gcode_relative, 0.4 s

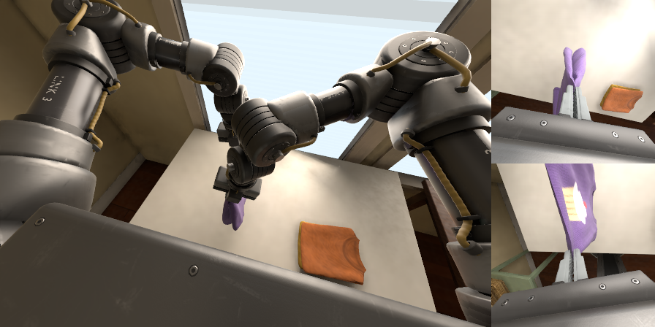R 318 114 324, 2 28 -96, 7 -96 -28, 5. L 480 130 324, -5 -9 -99, 8 -99 9, 3. Base. Head 14 54. Camera 129 18 782, 56 14 -82, 25 -97 0

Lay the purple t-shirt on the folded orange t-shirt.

T1 G91 G1 X0.4 Y-0.1 Z-0.1 A0.0 B0.0 C0.0 S4.9
T2 G91 G1 X0.4 Y-0.1 Z-0.1 A0.0 B0.0 C0.0 S3.8
M100 (base) -88.1 0.1 -0.1
